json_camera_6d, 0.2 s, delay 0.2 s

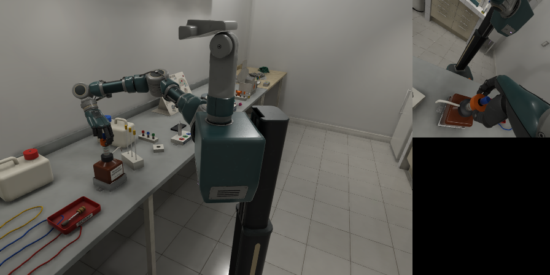R -442 12 1122, -6 90 44, 75 33 -58, 34, tips 15 23 124, 24 72 125, 6 73 125, -10 43 56, -22 42 51. Base. Camera 745, 5 -90 -43
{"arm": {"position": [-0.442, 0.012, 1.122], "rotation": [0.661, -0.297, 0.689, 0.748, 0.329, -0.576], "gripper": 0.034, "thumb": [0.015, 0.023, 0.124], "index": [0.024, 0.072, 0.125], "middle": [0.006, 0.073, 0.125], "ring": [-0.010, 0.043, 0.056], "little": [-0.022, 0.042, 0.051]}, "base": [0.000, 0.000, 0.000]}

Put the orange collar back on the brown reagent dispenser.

{"arm": {"position": [-0.440, 0.014, 1.121], "rotation": [0.997, 0.072, -0.018, -0.047, 0.436, -0.899], "gripper": 0.020, "thumb": [0.017, 0.040, 0.120], "index": [0.023, 0.064, 0.124], "middle": [0.006, 0.065, 0.123], "ring": [-0.010, 0.043, 0.056], "little": [-0.021, 0.042, 0.050]}, "base": [0.000, 0.000, 0.000]}
